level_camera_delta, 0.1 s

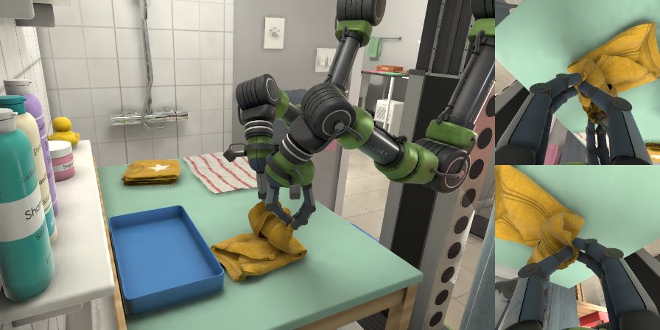R 60 338 709, 21 97 7, 19 -11 98, 0, tips 0 -14 143, 12 1 146, -12 2 146. L 102 338 618, 15 98 15, -99 14 9, 0, tips 0 9 144, 12 -3 146, -12 -4 147. Base. Camera 1238, 1 34 94, 100 -3 0

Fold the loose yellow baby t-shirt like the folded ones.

R510488506506501490501t500528484i500478487m500476485 L513488508506501489500t500470481i500523486m500525485 B500500500
